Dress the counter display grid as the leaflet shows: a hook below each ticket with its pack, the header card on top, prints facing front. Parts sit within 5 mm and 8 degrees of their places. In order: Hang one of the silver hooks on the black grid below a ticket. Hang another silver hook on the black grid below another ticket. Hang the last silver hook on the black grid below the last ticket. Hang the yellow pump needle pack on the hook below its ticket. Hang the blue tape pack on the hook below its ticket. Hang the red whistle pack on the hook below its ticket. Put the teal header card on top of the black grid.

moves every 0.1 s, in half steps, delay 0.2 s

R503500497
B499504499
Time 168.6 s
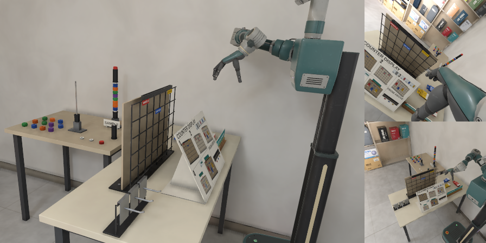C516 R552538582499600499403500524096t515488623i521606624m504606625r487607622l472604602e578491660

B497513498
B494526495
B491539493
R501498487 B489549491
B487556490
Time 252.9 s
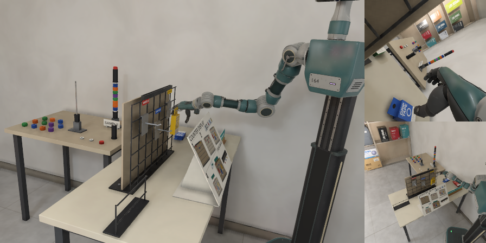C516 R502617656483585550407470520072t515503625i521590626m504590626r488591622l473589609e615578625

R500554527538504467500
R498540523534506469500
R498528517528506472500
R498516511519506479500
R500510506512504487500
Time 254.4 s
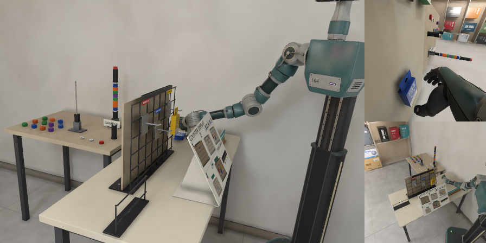C516 R503639667515557580402500518066t515507625i521588626m504588625r488590622l472590609e594575616

R504532501
R506516500i500501500m499501500
R503502500
hold
hold
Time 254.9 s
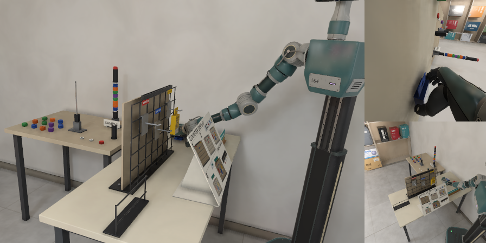C516 R503648667516558580402501519067t515506625i521588626m504588626r488590622l472590609e589573613

hold
hold
R504496498
hold
hold
R504496498
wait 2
Rt500504500i500496500m500494500r500495500l500496500
Rt500509500i500490500m500489500r500490500l500490500
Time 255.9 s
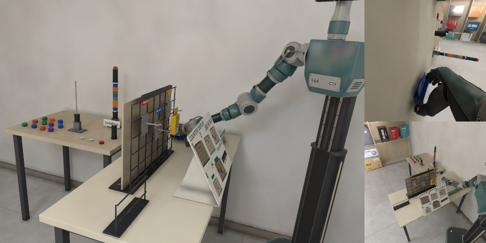C516 R503648667516558580402501519067t515506625i521588626m504589626r488590622l472590609e589573613

Rt500510500i500489500m500488500r500489500l500491500
Rt500509500i500495500m500495500r500495500l500494499
Rt500500499i500500499m500499499r500494500l500499499
Rt500506499i500498499m501498499l500498499
Rt500512499i499494500m501496499
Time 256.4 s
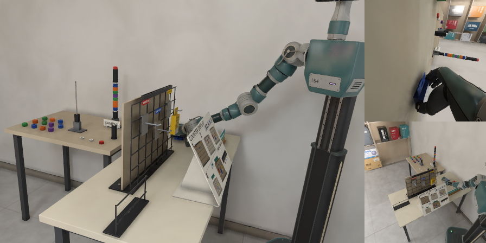C516 R503648667516558580402501519052t515512625i521580626m503580626r488579622l473578610e589573613

Rt501514499i499493500l500499500
R504486498t501515498i500491499m500493499
R504470498i500490499r500498500l500497500
R506448500t500514498
R506426503
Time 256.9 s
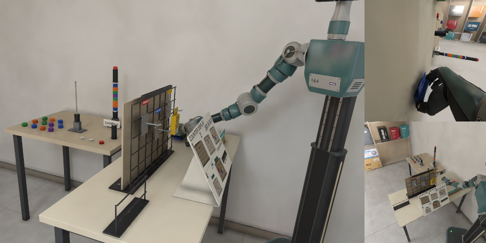C516 R503646667516558580402501519050t516514624i521579625m504579625r488574622l473577609e591574614

R510410509500500503500
R515400513500500506500
R516396512499502507500
R513392506499502510500
R511392497498504514500e523492529
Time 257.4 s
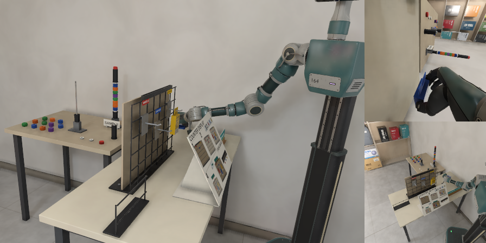C516 R505625670515558580402499519050t515513624i521579626m504579626r488573622l473574609e604575623

R511394485497506519500
R507396474495508523500
R504398463494510527500
R499406453492510530500
R497418446490510532500
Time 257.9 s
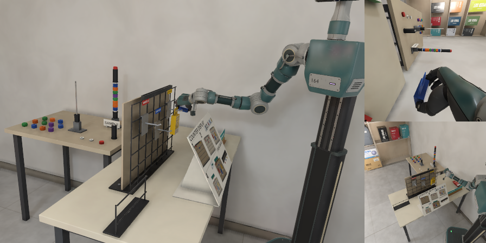C516 R507597667509563577405483525050t515513624i521579626m504579626r488573622l473574609e608576626

R498436452490510529500
R498456463491508522500
R499474477496506513500
R501490490499502504500
Re499496507
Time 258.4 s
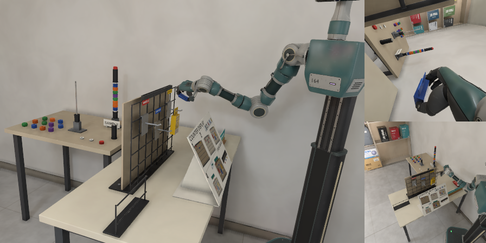C516 R505579655498571571414463535050t515513624i521579626m504579626r488573622l473574609e606579619

hold
hold
B500504500
B502515500
B505530500
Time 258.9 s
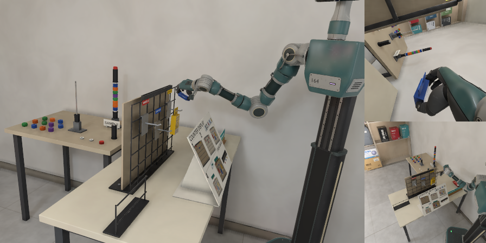C516 R505579655498571571414462535050t515513624i521579626m504579626r488573622l473574609e606578619

B507544501
B508554501
B508558501
B508556500
B507549500
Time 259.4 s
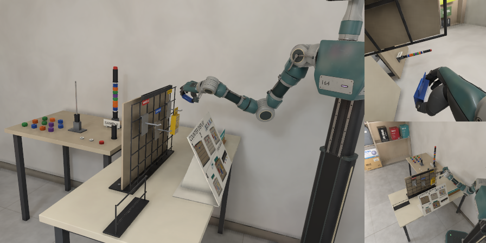C516 R514578635498571571414462535050t515513624i521579626m504579626r488573622l473574609e616578597

B506537500
B503523500
hold
hold
hold
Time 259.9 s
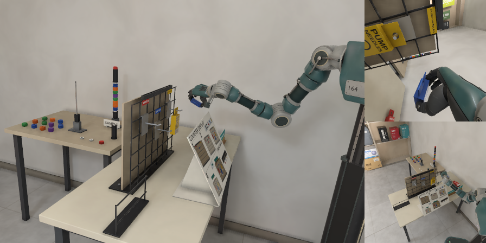C516 R523579616498571571414462535050t515513624i521579626m504579626r488573622l473574609e623578581

hold
hold
hold
hold
hold
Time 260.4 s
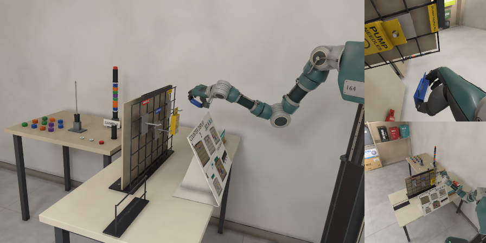C516 R522579617498571571414462535050t515513624i521579626m504579626r488573622l473574609e623578582

hold
hold
R501486482495504509500
R498472460490508520500
R493464439484512529500
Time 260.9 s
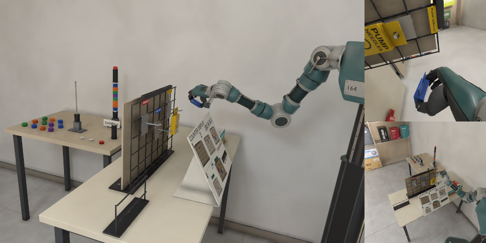C516 R522579617498571570415462536050t515513624i521579626m504579626r488573622l473574609e622579581

R489464425479516535500
R485470416473518538500
R483480414471520538500
R482492416468524536500
R481504417466526531500e465496417
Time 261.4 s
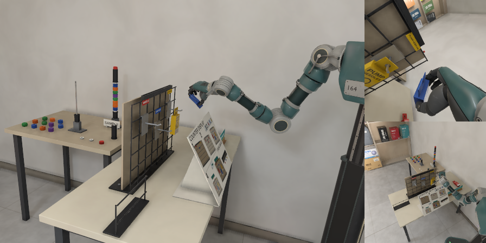C516 R518571597484580557435448555050t515513624i521579626m504579626r488573622l473574609e615582562

R479514419464528527500e465490420
R478524420463528523500e464484435
R477536425461532519500e462478455
R478544429462534515500e459474468
R477552436464538510500e457472458
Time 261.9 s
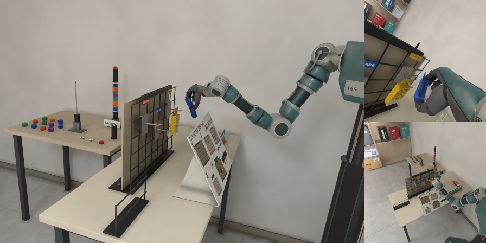C516 R511575574473590535466457584050t515513624i521579626m504579626r488573622l473574609e606579543

R477556442465540506500e455464443
R479560446467542500500e452456440
R481562450470542497500
R483560460474540496500
R486552468480536495500
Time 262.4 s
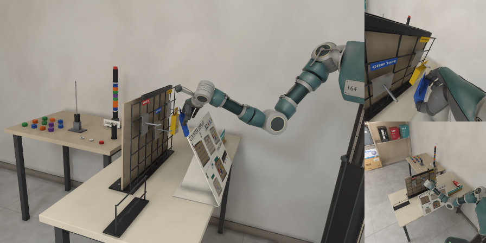C516 R504591557477596515503485599050t515513624i521579626m504579626r488573622l473574609e594569529

R490538478486528495500
R495522485490518496500
R501508493
R504502498497502500500
hold
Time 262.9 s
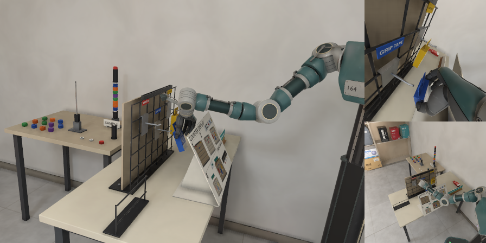C516 R501602549484599506528499596050t515513624i521579626m504579626r488573622l473574609e586560525

hold
hold
hold
R494510497500502500500
R486520498500506500500
R485520502500504503500
